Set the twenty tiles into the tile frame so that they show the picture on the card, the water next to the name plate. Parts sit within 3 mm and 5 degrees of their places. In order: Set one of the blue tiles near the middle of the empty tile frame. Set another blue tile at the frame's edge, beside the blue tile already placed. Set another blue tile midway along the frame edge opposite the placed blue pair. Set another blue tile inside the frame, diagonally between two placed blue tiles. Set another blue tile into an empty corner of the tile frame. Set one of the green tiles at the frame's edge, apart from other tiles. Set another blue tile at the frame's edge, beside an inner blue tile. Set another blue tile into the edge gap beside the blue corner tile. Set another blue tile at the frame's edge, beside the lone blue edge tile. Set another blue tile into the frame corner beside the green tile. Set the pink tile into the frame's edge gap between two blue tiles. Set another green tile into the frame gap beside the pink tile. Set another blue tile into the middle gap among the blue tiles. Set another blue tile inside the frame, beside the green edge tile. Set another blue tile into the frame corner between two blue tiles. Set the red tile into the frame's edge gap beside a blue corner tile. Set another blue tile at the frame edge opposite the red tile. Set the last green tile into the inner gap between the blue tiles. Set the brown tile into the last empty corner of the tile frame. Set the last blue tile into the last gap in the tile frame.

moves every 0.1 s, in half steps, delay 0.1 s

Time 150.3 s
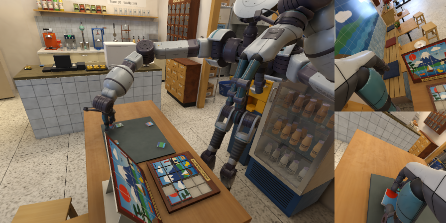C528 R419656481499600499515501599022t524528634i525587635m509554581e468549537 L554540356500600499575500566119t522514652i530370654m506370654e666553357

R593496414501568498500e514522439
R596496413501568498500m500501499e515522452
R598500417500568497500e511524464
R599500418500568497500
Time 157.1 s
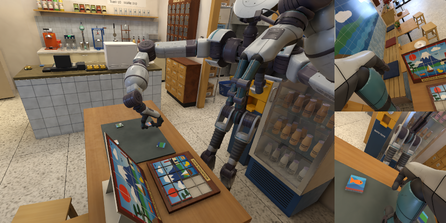C528 R480655489500600498593501537029t524524634i524592635m509555593e468550574 L554540356500600500575500566119t522514652i530370654m506370654e666553357

R478516590504466501500e505490538
R483516566504474501500e505494528
R490514542503482500500
R494508523502490501500
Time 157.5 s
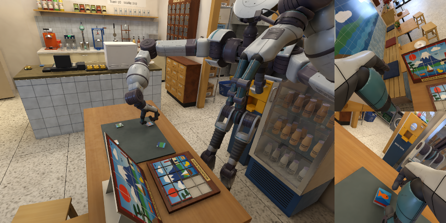C528 R476659507500600499581500558029t524524634i524592635m509555593e469549581 L554540356500600499575500566119t522514652i530370654m506370654e666553357

hold
hold
hold
R500500500
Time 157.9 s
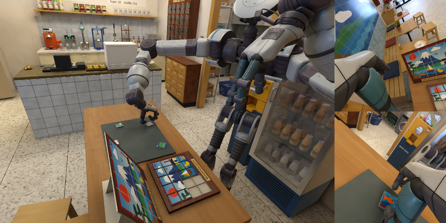C528 R475659508500600499580501559029t524524634i524592635m509555593e469549582 L554540356500600499575500566119t522514652i530370654m506370654e666553357

R499502502
R500508500
R498516499
R498518499
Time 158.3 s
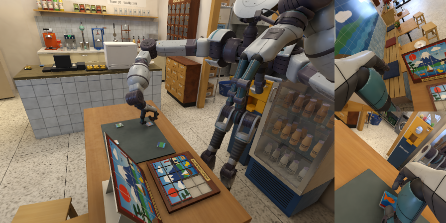C528 R475661509500600500580500559029t524524634i524592635m509555593e469549581 L554540356500600499575500566119t522514652i530370654m506370654e666553357

R498514499t500501499i500498500
R500510500t500504499i500495500
R502506501t500505500i501495500
R502504501t500505500i501495500
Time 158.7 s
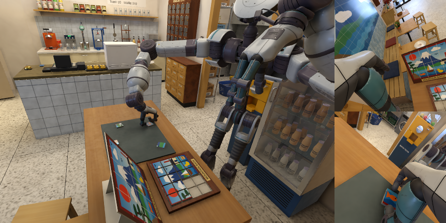C528 R475663508500600500580500559023t524528633i525588635m509555593e469551580 L554540356500600499575500566119t522514652i530370654m506370654e666553357

Ri501495500
Rt500500499i500498499
Rt501505498i501494498m500500497
Rt501511497i501490496m500499496
Rt501512497i502488496
R500500500t501513496i502487495m500500496
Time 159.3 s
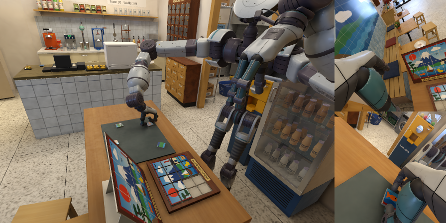C528 R475663508500600500580501559022t524528633i525587635m509554589e469551580 L554540356500600500575500566119t522514652i530370654m506370654e666553357

R500490500m500500496
R501480498m500500496
R505478489500494500500m500500496
R512482479501484498500
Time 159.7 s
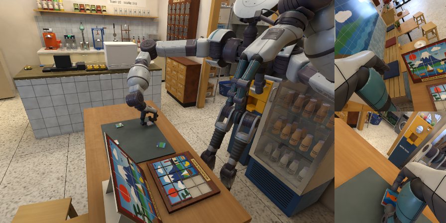C528 R476661508500600499580501560022t524528634i525587635m509554585e469549581 L554540356500600499575500566119t522514652i530370654m506370654e666553357

R523482460501470498500m500500496
R532480441500458500500e488490428
R544484421500446500500m500501497e486490399
R552488409502438501500e489496380
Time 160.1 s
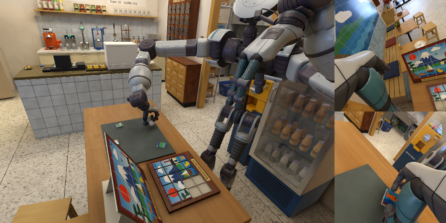C528 R481657498500600499563500578022t524528634i525587635m509554580e467548566 L554540356500600499575500566119t522514652i530370654m506370654e666553357

R555494404502434501500e496500370
R554494403500432500500e505498371
R554498406500432500500e511498373
R556500407500432500500e517498375
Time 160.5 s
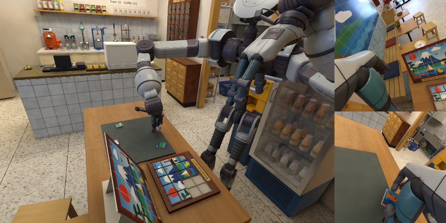C528 R493655478501600500518500598023t524528634i525587635m509555579e467548538 L554540356500600499575500566119t522514652i530370654m506370654e666553357

R554500406500432500500e524498380
R554496403499434502500e529494386
R555498404497434500500e535492392
R554500406497432500500e538490397
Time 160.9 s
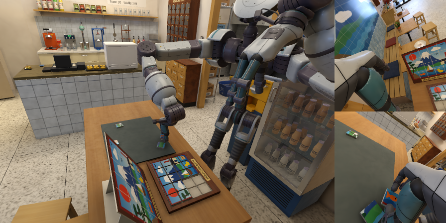C528 R505655457501600500468500595023t524528634i525587635m509555579e474547513 L554540356500600499575500566119t522514652i530370654m506370654e665553357

R554498406499432502500e542486402
R554498406500434500500e543486408
R554498406498434499500e544482416
R554500406497432500500
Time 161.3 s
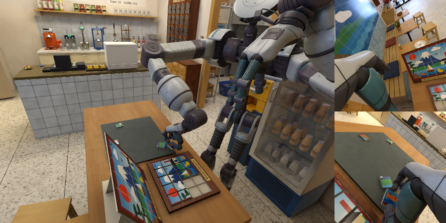C528 R518655435501600501422500562023t524528634i525587635m509555579e483544493 L554540356500600500575500566119t522514652i530370654m506370654e666553357

R553496405497432500500
R554498406498432499500
R554500406498432499500e531512460
R553502405497434498500e518538478
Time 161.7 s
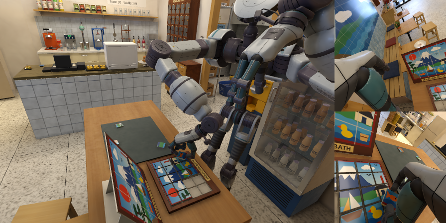C528 R528655416500600502402500522023t524528634i525587635m509555579e493542480 L555540356500600500575500566119t522514652i530370654m506370654e666553357

R549508410497436498500e514540483
R546512415496440499500e519522479
R541514428496450499500e514530490
R531516446497462498500e506534499
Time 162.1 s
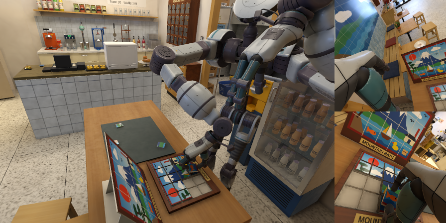C528 R539656397499600502403500476023t524528634i525587635m509555579e497549475 L554540356500600499575500566119t522514652i530370654m506370654e666553357

R519514467497474498500e502522501
R505508482496486499500
R500502493
hold
